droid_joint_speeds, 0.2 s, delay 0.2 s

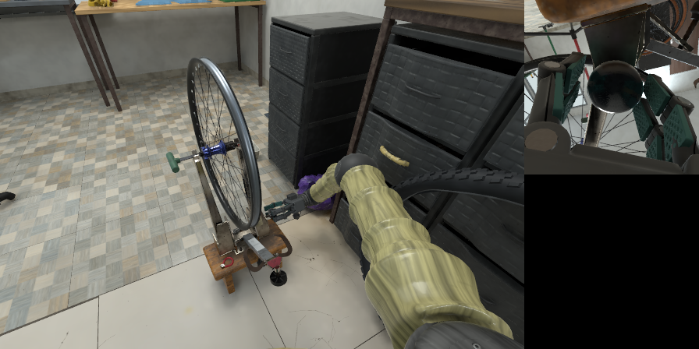R joints 78 33 17 47 52 -103 62, 756 -381 218, -5 100 1, -86 -5 50, 66. Torso joints 176. Base. Head -25 40. Camera 127 -37 1034, 69 -33 -64, -43 -90 0

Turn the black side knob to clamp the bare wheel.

[-0.07, 0.12, 0.35, -0.03, -0.31, 0.08, -1.51, 0.41, -0.002, 0.000, 0.000, 0.00, 0.00, 0.00]
